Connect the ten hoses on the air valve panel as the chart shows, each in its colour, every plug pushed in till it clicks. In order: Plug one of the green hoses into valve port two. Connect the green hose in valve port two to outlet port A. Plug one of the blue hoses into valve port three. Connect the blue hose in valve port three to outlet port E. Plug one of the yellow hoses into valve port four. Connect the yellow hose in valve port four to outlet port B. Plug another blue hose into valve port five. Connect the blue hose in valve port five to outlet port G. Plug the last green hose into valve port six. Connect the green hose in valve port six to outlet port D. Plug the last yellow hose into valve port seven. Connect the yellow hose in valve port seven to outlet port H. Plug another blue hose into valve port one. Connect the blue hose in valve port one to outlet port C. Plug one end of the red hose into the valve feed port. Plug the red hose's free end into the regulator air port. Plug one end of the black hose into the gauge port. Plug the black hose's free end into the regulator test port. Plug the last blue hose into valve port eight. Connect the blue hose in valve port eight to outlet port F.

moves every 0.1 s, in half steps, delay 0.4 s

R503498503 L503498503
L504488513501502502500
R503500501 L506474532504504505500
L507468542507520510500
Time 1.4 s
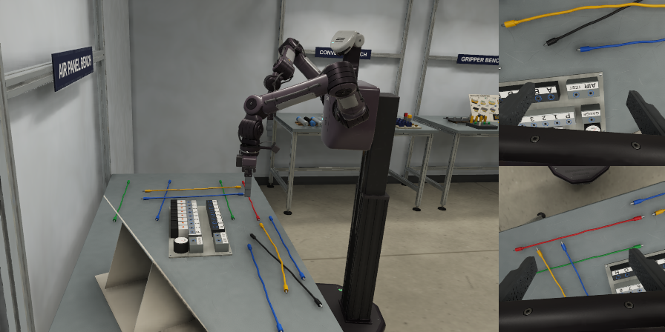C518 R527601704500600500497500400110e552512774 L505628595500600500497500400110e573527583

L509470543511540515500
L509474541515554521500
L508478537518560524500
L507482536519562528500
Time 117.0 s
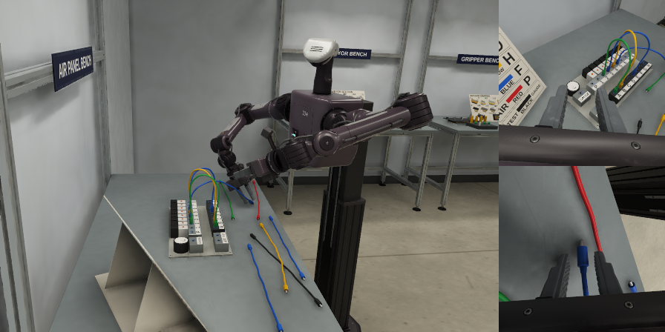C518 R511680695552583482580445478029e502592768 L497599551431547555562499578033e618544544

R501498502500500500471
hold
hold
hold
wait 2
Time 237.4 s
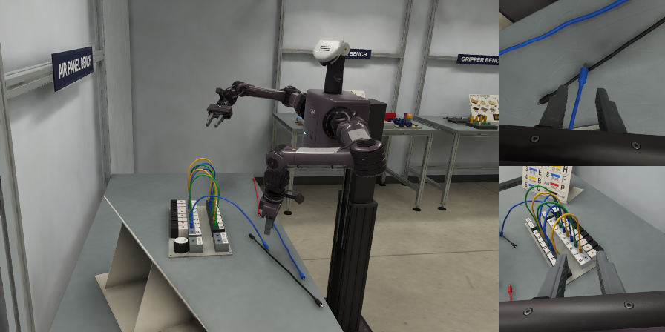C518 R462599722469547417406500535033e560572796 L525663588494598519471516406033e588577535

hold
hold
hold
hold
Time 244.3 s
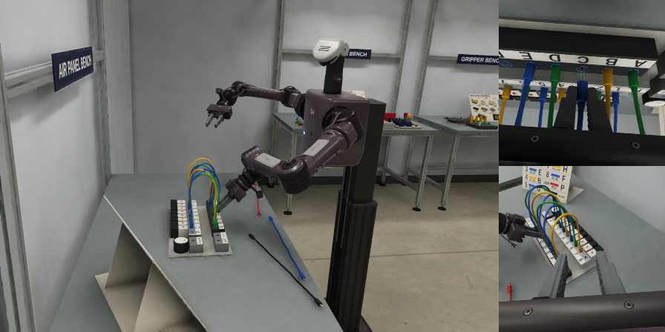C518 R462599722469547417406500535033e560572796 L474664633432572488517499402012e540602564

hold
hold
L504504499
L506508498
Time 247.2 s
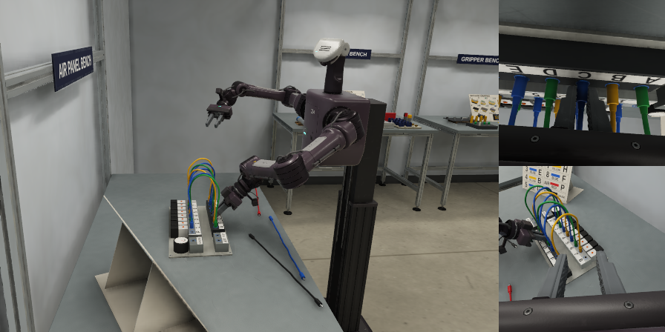C518 R462599722469547417406500535033e560572796 L472671632431572488518500402012e538599564

L504498499499500498515
L504496501500500500512
hold
hold
hold
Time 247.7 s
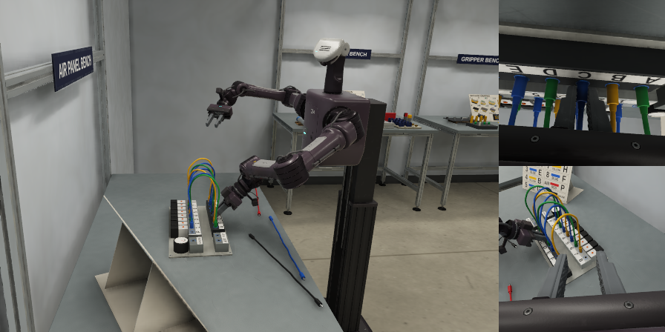C518 R462599722469547417406500535033e560572796 L472671632432572487518500402012e538600564

hold
hold
hold
L503498497
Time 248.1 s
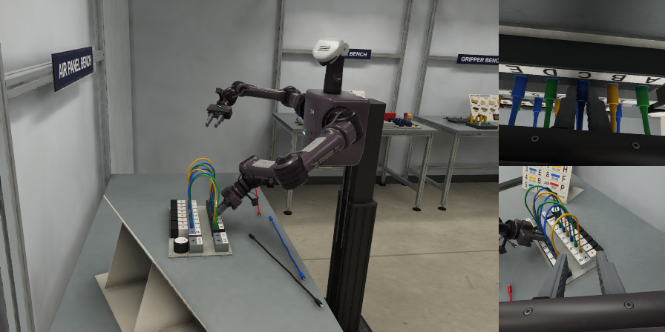C518 R462599722469547417406500535033e560572796 L472671632432572487518500402012e538600564

L510488499
L521476502
L535460506e516528503
L545450505500500500500e530556509
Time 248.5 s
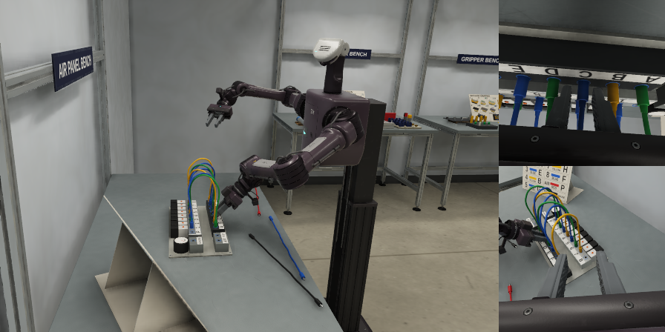C518 R462599722469547417406500535033e560572796 L473671632432572488518500402024e538600564

L546452488497502499500e550572505
L543460463493508498500e560554490
L534468447483530493500e545474442
L524474442476552489500
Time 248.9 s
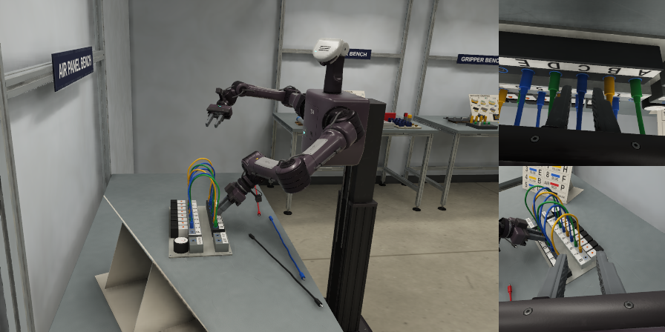C518 R462599722469547417406500535033e560572796 L478664633432572488518500402024e543607564

L516474445476562489500
L514472450476566491500
L510470453477568495500
L506470454479568498500
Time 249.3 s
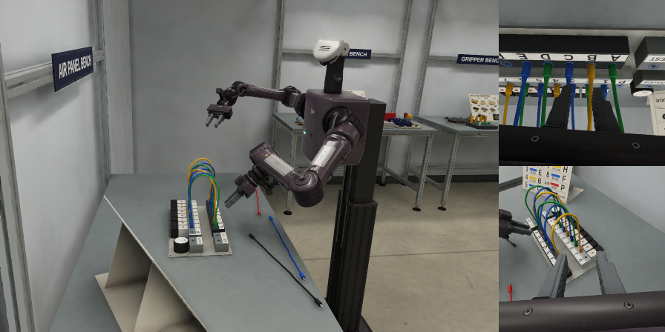C518 R462599722469547417406500535033e560572796 L486656625433574492501491400024e555603553

L505468455480566504500
L503468455482566508500
L501468456480566510500
L499466458481566514509
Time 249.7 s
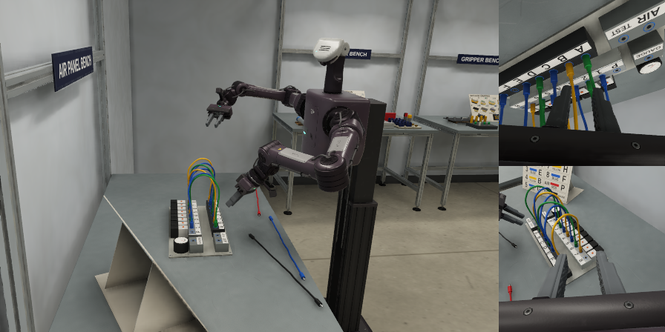C518 R462599722469547417406500535033e560572796 L489650614439578511452474416024e572587539

L498464461481566521500
L499464463482564524500
L499464465481562527500
L497464465482562531500
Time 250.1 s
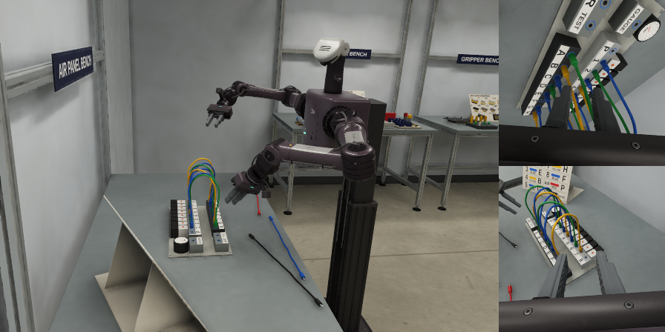C518 R462599722469547417406500535033e560572796 L489643604444578529421460454024e586578536

L498464467481560533500
L499462469482556537500
L497462471481554540500
L497462471480552542500
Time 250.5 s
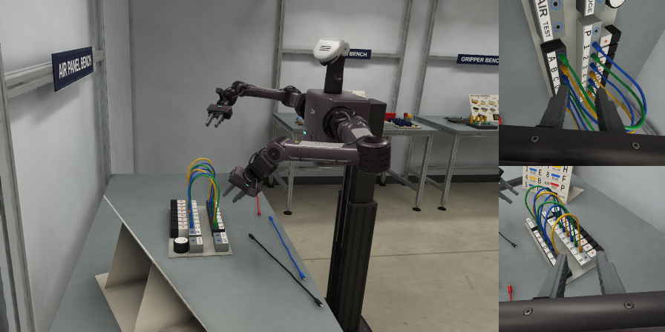C518 R462599722469547417406500535033e560572796 L488635596448572545419441502033e593574535

L498462473480552544500
L498462473481550546500
L497462476480546548500
L497462478478544551500
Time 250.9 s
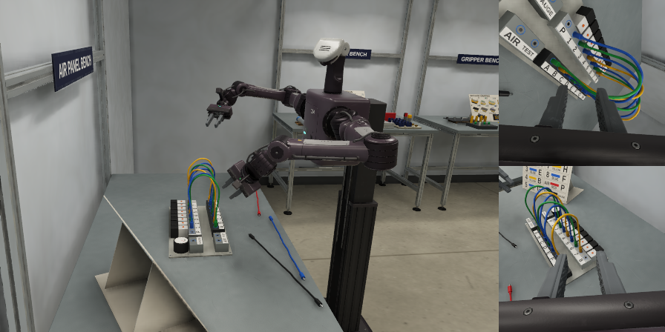C518 R462599722469547417406500535033e560572796 L487627589450565557449425541033e597572535

L500462479476542551500
L500462479475540554500
L500462481473536553500
L503464482470534551500
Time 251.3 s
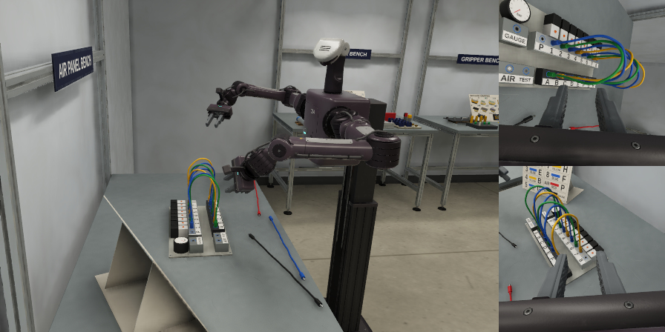C518 R462599721469547417406500535033e560572796 L486619584451557566497423564033e598571536

L503464482466532553500
L503464484466530553500
L505468488469526548500
L505472490473522540500
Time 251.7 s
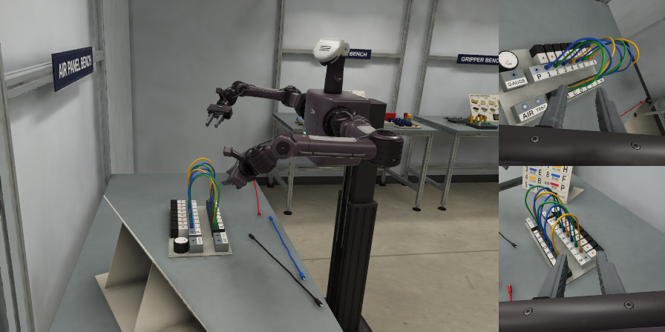C518 R462599721469547417406500535033e560572796 L485610579449551570544446572033e600570536

L508474491482514529500
L510476493489506518500
L507484496e503506501
hold
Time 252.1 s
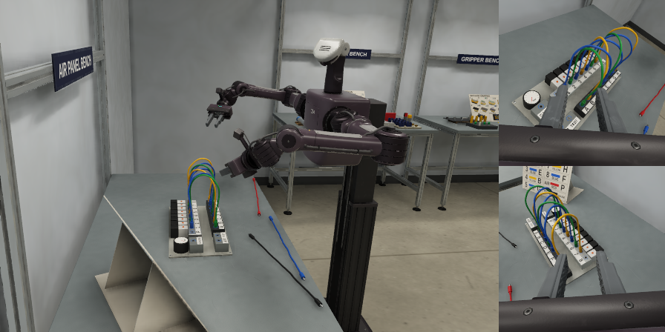C518 R462599722469547417406500535033e560572796 L486603576446548569573486567033e603568536

hold
hold
B500500499
B500499493
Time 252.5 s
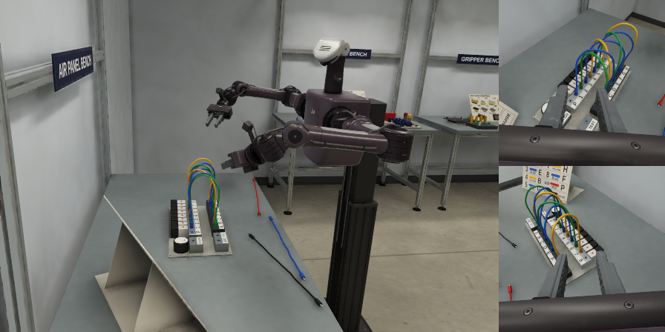C518 R462599722469547417406500535033e560572796 L487599574443547568577500564033e605568537

B501496480
B502493465
B503490452
B503488442
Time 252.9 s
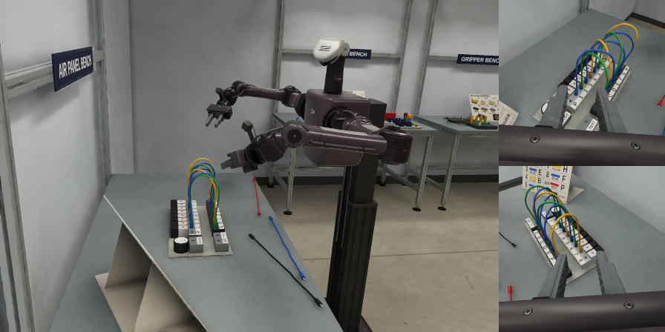C518 R462599722469547417406500535033e561572796 L487599574444547568577500564033e604568537

B503486435
B503485430
B503485429
B503486431
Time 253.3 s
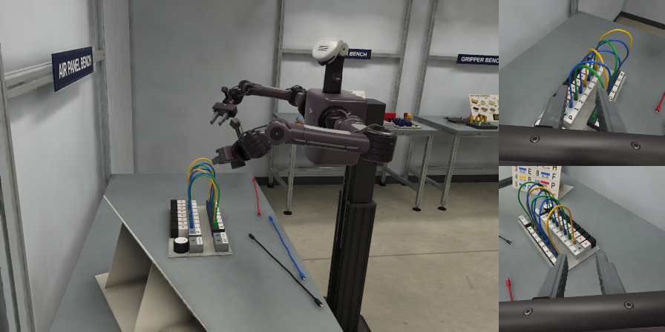C518 R468599741459547422411500546033e577572804 L475599591452547574584500554033e584568541

B502487435
B502489443
B502491453
B502493466
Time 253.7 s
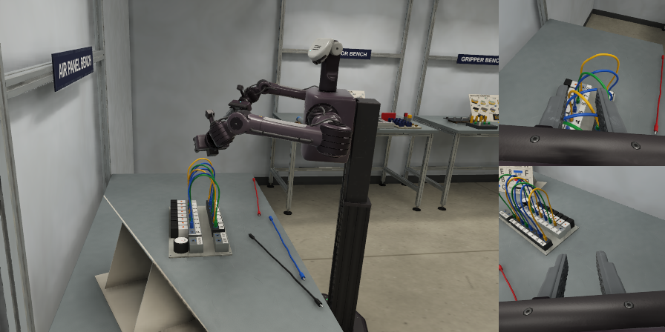C518 R484599774444547432423500564033e605572811 L459599627469547583594500535033e555568554

B501496479
hold
hold
L511510515 B500500500
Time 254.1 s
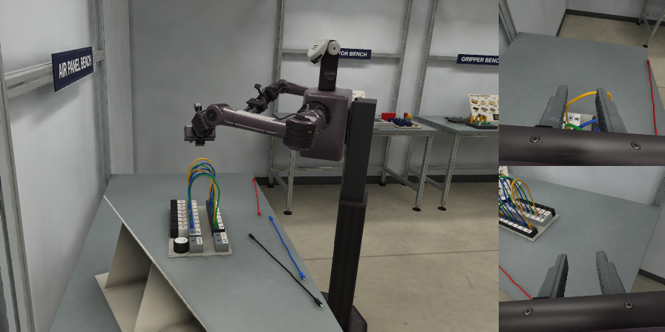C518 R502599796433547442435500576033e625572813 L452599655483547586598500519033e537568565

L523522541500500500500
L535532564496500499500
L541538577493502498500
L544540587491502497500
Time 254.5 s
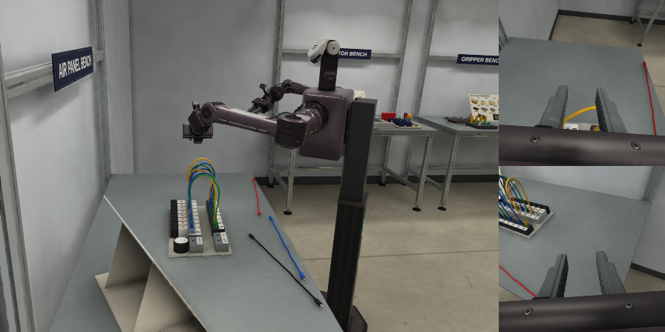C518 R504599798432547444437500577033e627572813 L452599659485547587599500517033e535568566

L545544591489502497500
L550546591487502498500
L552548591487502498500
L553548590489504497500
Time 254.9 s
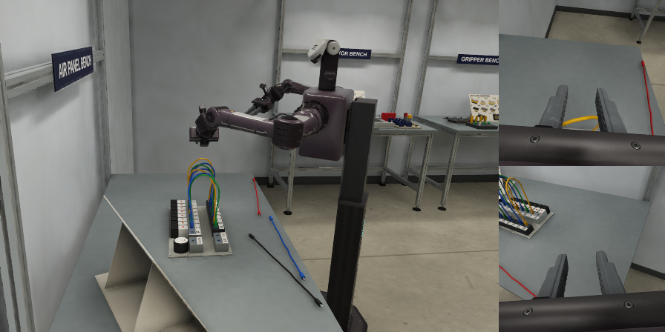C518 R505599799432547444437500577033e627572813 L459607674487551585599499516033e530570569

L555550588489504497500e431532553
L554550586489502497500e431530561
L556548585491502499488
L558552585491504499500
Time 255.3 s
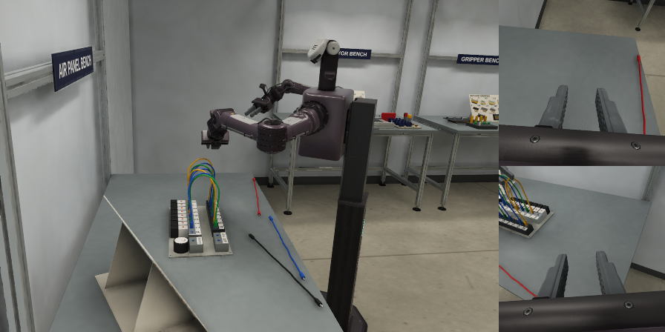C518 R504599799432547444437500577033e627572813 L470618695490559580599498514033e516577577

L557552583491504499500
L559552580494504500500
L561554579496504501500
L561554579498502501500
